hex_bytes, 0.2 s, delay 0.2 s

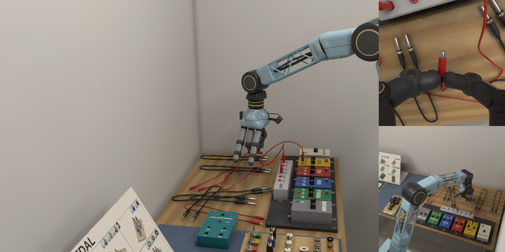R 223 605 1751, -1 100 4, -53 3 -85, 2, tips 0 -14 159, 30 108 170, 0 12 161, -30 109 170. Base. Camera 722, -1 27 96, 100 5 0

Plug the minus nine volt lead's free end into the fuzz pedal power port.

8DF9FB7C677463C706FFD800800800800800800800800800800800800800800800
